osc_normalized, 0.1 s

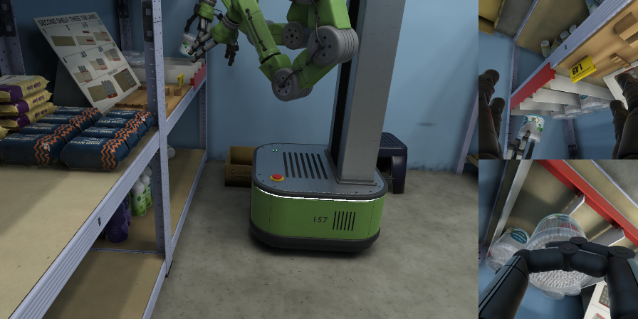R 507 -434 639, 38 3 -92, -58 78 -21, 0, tips 18 27 96, 18 -3 118, -18 49 147, -18 -49 147. L 392 -85 610, 46 -43 -78, 79 59 14, 126, tips 18 74 147, 18 -74 147, -18 -74 147, -18 74 147. Base. Camera 222 1321 817, 4 -92 -39, -100 -6 3

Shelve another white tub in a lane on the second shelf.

[0.114, -0.061, -0.010, -0.003, 0.108, -0.017, 1.00, 0.000, 0.000, 0.000, 0.000, 0.000, 0.000, 0.000, 0.000, 0.000, 0.000, 0.000, 0.000, 0.000, 0.000, 0.000, 0.000, 0.000, 0.000, -1.00, 0.000, 0.000, 0.000, 0.000, 0.000, 0.000, 0.000, 0.000, 0.000, 0.000, 0.000, 0.000, 0.000, 0.000, 0.000]
